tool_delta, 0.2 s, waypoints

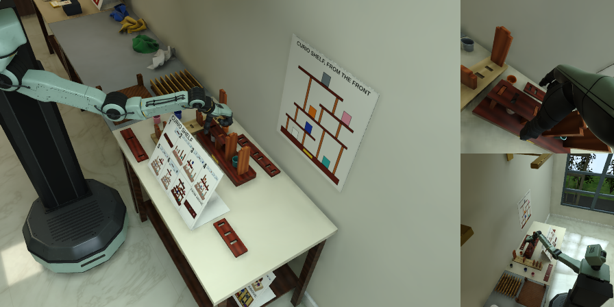R -10 1178 1318, -1 100 2, 85 0 53, 81, tips 19 -12 147, 20 124 149, 8 52 93, -14 49 80. Base. Camera 2111, 3 72 70, 100 -4 0

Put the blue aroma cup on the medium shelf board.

R500500500500500500501t500500500i500500500m500501496r500500500
